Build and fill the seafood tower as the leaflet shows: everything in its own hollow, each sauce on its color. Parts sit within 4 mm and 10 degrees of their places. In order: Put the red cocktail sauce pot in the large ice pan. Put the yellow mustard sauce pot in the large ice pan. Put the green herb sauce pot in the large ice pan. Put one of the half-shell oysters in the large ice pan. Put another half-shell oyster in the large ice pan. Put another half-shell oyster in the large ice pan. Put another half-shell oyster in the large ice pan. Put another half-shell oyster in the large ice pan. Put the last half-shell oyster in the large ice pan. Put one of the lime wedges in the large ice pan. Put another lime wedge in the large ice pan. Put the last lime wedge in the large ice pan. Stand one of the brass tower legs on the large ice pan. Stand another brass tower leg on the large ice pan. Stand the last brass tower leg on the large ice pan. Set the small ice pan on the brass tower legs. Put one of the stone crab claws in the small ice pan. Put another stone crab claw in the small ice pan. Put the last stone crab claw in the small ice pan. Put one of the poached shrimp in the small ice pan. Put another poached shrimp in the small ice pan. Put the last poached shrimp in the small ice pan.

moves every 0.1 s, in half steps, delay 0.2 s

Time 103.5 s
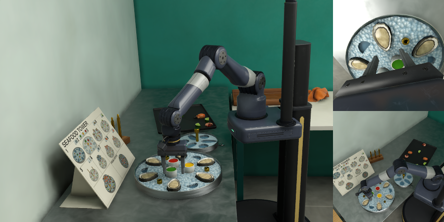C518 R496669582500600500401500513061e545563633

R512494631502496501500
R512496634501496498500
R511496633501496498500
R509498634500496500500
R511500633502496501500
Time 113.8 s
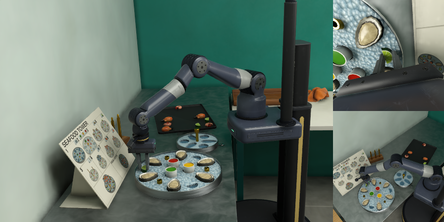C518 R464678602500600500401500514022e526579642

hold
hold
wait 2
R502486504
R504472508
R516468528
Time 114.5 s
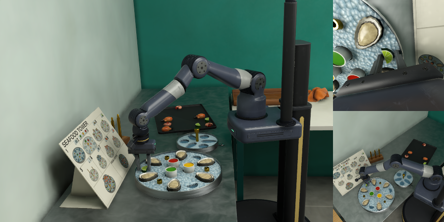C518 R464678602500600500401500514035e527578642

R531474555500500500503
R544480583
R555484602
R562488609500498500500
R563492610
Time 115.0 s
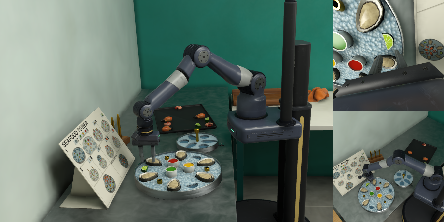C518 R471672616500600500401500514038e532562651

R561496611
R561498614
R564498613
R563498610
R560500608500498500500
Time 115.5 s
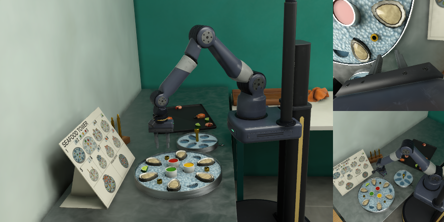C518 R488671646500600500401500513038e539546667

R561502611
R561502611
R561502614503498500500
R561502611
R561504611
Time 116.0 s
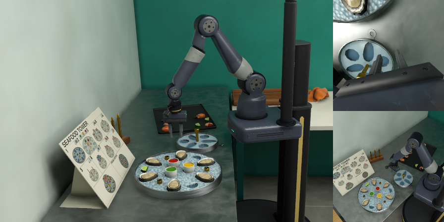C518 R504672675500600499401500512038e545539683

R562504612
R561504611
R561504611
R559506610
R559508610501498498500
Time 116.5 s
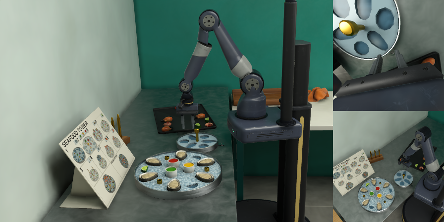C518 R521673705500600499401500511038e551535701

R559508610
R561510614
R559510610
R556510604503498500500
R550510598
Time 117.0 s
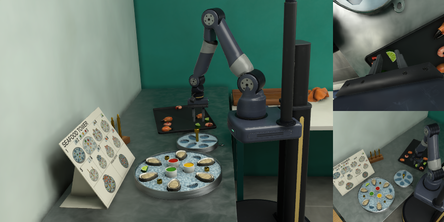C518 R537675735500600499401500510038e559537721

R539508576
R525506550
R512504524
hold
hold
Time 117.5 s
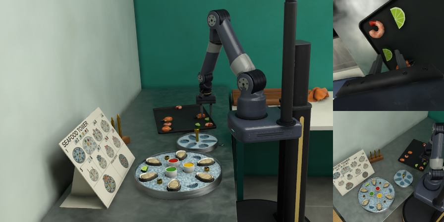C518 R548678754500600500400500509038e565540732

hold
hold
hold
R498500499
hold
R500500497
